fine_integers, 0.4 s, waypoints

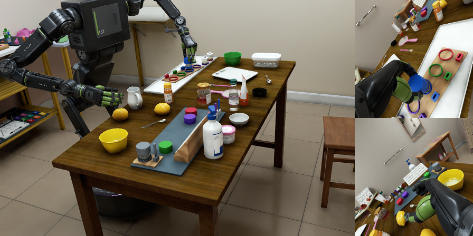R 376 -223 914, 41 88 -26, 90 -43 -1, 66, tips 15 6 125, 21 87 125, 4 87 125, -12 88 122, -27 86 110. L 198 474 841, -1 0 -100, -92 39 1, 46, tips 16 -14 125, 25 -75 125, 7 -75 125, -10 -43 56, -22 -41 51. Base. Camera 1586 -1137 1514, -61 65 -45, 75 65 -9
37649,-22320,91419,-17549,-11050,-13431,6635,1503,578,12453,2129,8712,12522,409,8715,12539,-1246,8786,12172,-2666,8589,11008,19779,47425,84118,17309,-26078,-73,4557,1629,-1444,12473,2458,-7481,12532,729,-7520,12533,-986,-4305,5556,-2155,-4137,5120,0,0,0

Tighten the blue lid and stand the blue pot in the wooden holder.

37634,-22327,91422,-17546,-11049,-13434,6625,1509,587,12455,2122,8679,12519,411,8732,12541,-1238,8744,12171,-2754,8946,10866,19783,47469,83608,17315,-26081,-73,3052,1816,-3854,12052,2322,-6380,12313,636,-6318,12225,-1010,-4248,5578,-2112,-4137,5131,1,-3,1
